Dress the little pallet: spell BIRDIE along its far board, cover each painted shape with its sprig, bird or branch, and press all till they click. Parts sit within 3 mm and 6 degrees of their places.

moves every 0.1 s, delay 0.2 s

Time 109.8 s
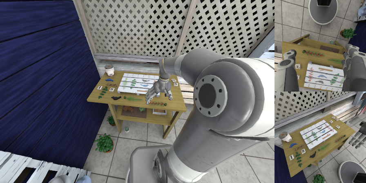C546 R541632361500600500400500495152t500408676i530590678m500590678r470590678e538524270

hold
B500500504
B500500514
B500500527
B500500540
R498500500 B500500551
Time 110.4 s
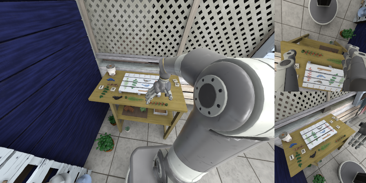C546 R541632361500600500400500495152t500408676i530590678m500590678r470590678e538524270

B500500560
B500500567
B500500571
B500500572
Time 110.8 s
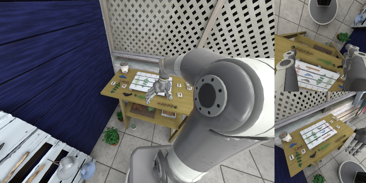C546 R541632361500600500400500495152t500408676i530590678m500590678r470590678e538524270

B500500572
B500500569
B500500562
B500500553
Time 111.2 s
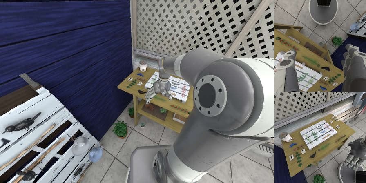C546 R541632361500600500400500495152t500408676i530590678m500590678r470590678e538524270

B500500544
B500500532
R501500500 B500500519
B501500505
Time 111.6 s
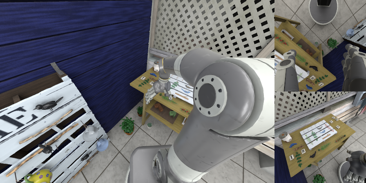C546 R541632361500600500400500495152t500408676i530590678m500590678r470590678e538524270

R502500500 B507500493
B518500483
B529499474
B539499464
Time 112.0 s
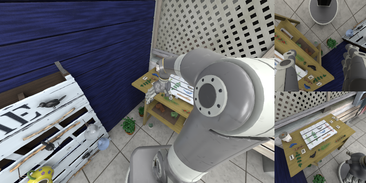C545 R541632361500600500400500495152t500408676i530590678m500590678r470590678e538524271

B548498458
R501500500 B555498452
B559497448
R501500501 B563497444
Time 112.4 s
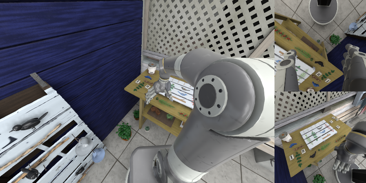C545 R541632361500600500400500495152t500408676i530590678m500590678r470590678e538524270

B564497444
B563497444
B561497445
B557497450
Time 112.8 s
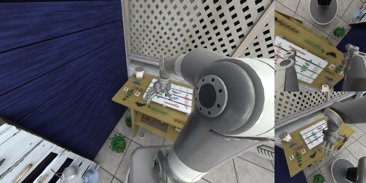C546 R541632361500600500400500495152t500408676i530590678m500590678r470590678e538524270

B550497456
B541498464
B532499474
R499499498 B522499482
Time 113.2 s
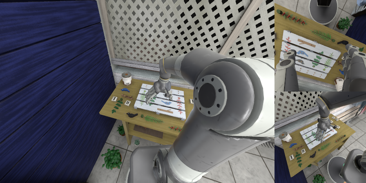C546 R541632360500600500400500495152t500408676i530590678m500590678r470590678e537524268

B511499490
hold
hold
hold
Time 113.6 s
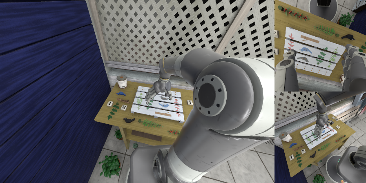C546 R541632361500600500400500495152t500408676i530590678m500590678r470590678e538524270

hold
hold
hold
R499499501 B500500500
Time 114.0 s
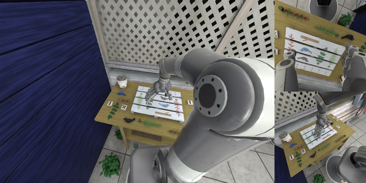C546 R541632361500600500400500495152t500408676i530590678m500590678r470590678e538524270

R494498508
R487495516
R477490530
R468486542500501500500
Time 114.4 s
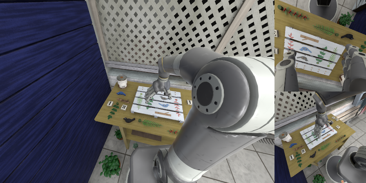C546 R538631364500600500400500495152t500408676i530590678m500590678r470590678e537524273

R462485549
R460485550
R461484549
R465485545501501500500
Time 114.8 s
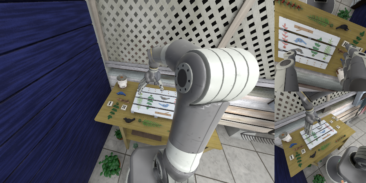C546 R520623387500600499400500495152t500408676i530590678m500590678r470590678e533528291

R474489533
R484493521
R493496509
hold
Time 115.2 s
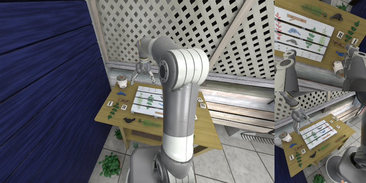C546 R510619400501600499400501497152t500408676i530590678m500590678r470590678e529534304

hold
hold
hold
Ri500502499r500502499
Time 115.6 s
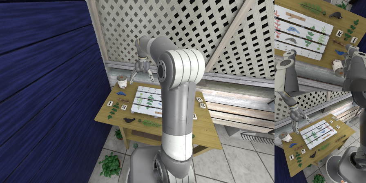C546 R510619401500600500400500496152t500408676i530590678m500590678r470590678e529534305

Ri500511495r500511495
Ri500517491r500517491
Ri500523487r500523487
Ri500521487r500521487
Ri500519487r500519487
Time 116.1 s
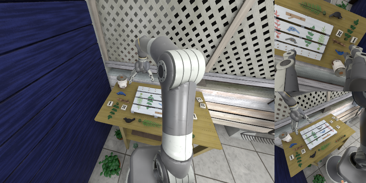C546 R510619401500600500400500496152t500407676i530610668m500590678r470610668e529534305

hold
hold
Ri500502498r500502498
R496504500t500509500m500492500
R488510501500501500500t500512500m500488500
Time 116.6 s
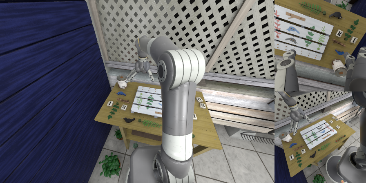C546 R510619401500600500400500496152t500407676i530623659m500590678r470623659e529534305

R474520501500502500500t500511500m500489500
R459532501500503500500t500509499m500490499
R449541501500504500500t500508499m500489499
R445545501500505500500t500507500m500489500
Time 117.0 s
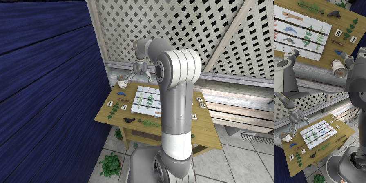C546 R501625401500600500400500499136t500419676i530622659m500578679r470622659e524537309

R444546501501505500500t500507500m500488500
R443546501501505501500t500507500m500487500
R443546501501504501500t500507500m500488500
R444547501501504501500t500508500m500488500
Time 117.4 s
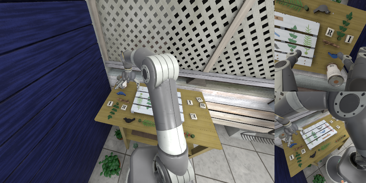C546 R477646401501600499400501507114t500427676i530622659m500564678r470622659e513546318

R443547501501505501500t500508499m500488500
R443546501501505501500t500509500m500488500
R445545501501504501500t500509500m500490500e462540513
R447543502501504501500t500510500m500495500
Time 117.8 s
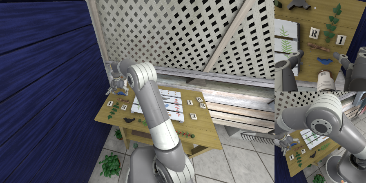C546 R451667402501600499401501514091t500435676i530622659m500550678r470622659e498561327

R455535501501504501500t500510500m500496500
R470523502t500510500
R484512501501501501500t500511500
Rt500502500i500502498m500495500r500502498
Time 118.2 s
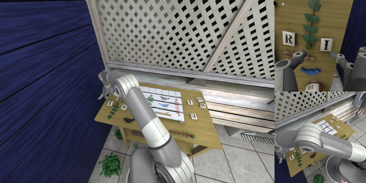C546 R431684402501600499402501520073t500446676i530622659m500542678r470622659e485578330

R499500501t500511498i500499500m500481496r500499500
Rt500505500i500503498m500501500r500503498
Rt500511499i500502498m500491498r500502498
Rt500501501i500505496m500510502r500505496
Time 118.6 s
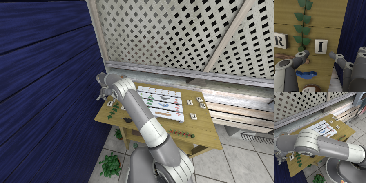C546 R428686402500600500402500521052t500456675i530619662m500531676r470619662e484579331

R500500500t500499500i500505496m500507501r500505496
R500507500
R499515500i500502498r500502498
R500519501
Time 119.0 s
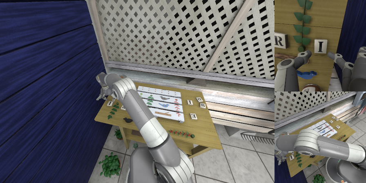C546 R427686403500600500402500521058t500458676i530624658m500539678r470624658e484580331

R500518501t500504500m500496500
R501513500t500512500m500489500
R500509500t500503500i500501499m500495499r500501499
Rt500502500i500502498m500498500r500502498
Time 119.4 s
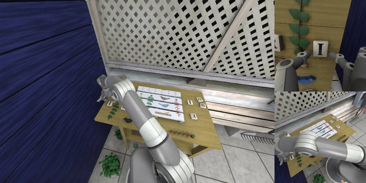C546 R427694403500600499402500521058t500458676i530623659m500539678r470623659e483584332

Rt500501500m500498500
Rt500506499i500501499m500492499r500501499
Rt500510498i500497502m500486497r500497502
R501499499t500511498i500493505m500485496r500493505
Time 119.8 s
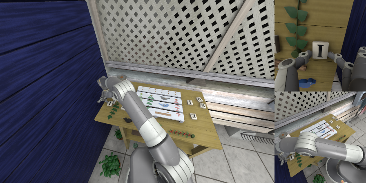C546 R427696403500600500402500521047t500463676i530621660m500533678r470621660e483585332

R501497500i500492506r500492506
R500492500t500510498i500495504m500485496r500495504
R500486500i500498501r500498501
R500481500
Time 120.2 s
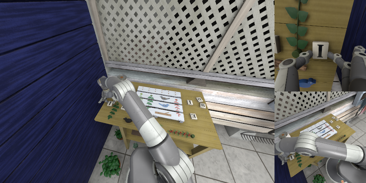C546 R427695403500600500402500521045t500464676i530610669m500533678r470610669e483584332

R500480500
R500487500i500502499r500502499
hold
hold
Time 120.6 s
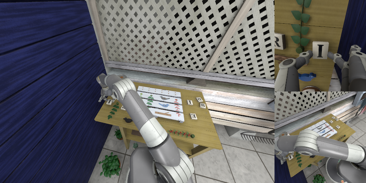C546 R427687403500600500402500521045t500464676i530604673m500532678r470604673e484580331

R509490503
R520480507
R535480515
R548487520
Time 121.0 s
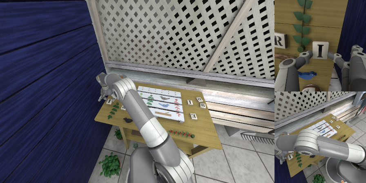C546 R431682404500600500402500521045t500464676i530607671m500532678r470607671e487576331

R554493523
R556497524
R558500524
R558500523500501499500
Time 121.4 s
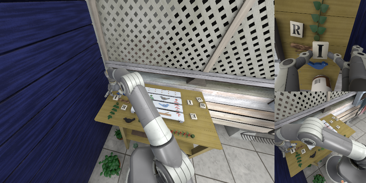C546 R451679412500600500402500521045t500464676i530607671m500532678r470607671e498571334

R557500523
R556500524
R557500524
R557500524500501500500
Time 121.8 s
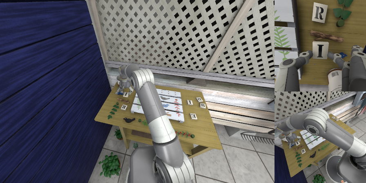C546 R480679425500600500402500521045t500464676i530607671m500532678r470607671e511570339

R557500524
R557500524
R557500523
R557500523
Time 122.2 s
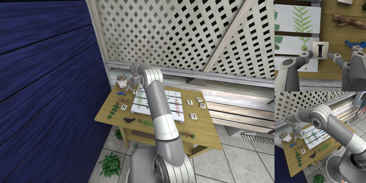C546 R502679434500600500402500522045t500464676i530607671m500532678r470607671e523574345

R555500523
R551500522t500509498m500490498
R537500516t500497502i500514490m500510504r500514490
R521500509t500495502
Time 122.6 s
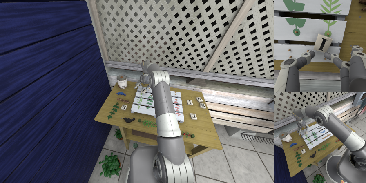C546 R530679445500600499402500522021t500473674i530607671m500518674r470607671e534584350

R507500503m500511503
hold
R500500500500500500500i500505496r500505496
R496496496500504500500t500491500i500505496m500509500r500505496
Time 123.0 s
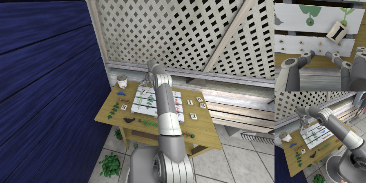C546 R536679448500600500402500522036t500469676i530619662m500529678r470619662e537587352

R488492490500511500500t500488500i500505496m500512500r500505496
R476490482500521500500i500503497r500503497
R466493473500531500500e474465482
R467496473500531499500
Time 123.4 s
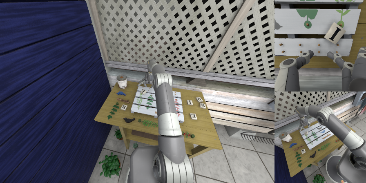C546 R532677445500600500406500534053t500461676i530623659m500537678r470623659e533580348

R475498479500523499500
R486500488500513500500
R495500496500505501500
hold
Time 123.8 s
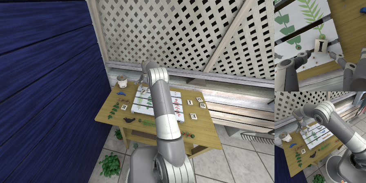C546 R519675434501600501428500569061t500457676i530625657m500541678r470625657e525570342

hold
hold
R500508500
R500516499
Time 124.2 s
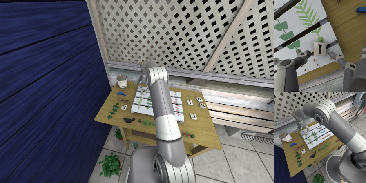C546 R519675434500600500428500570061t500457676i530625657m500541678r470625657e525569342

R500519500
R501518500t500504500m500496500
R501513500500501500500t500511500m500488500
R501509500t500503500i500499501m500495500r500499501
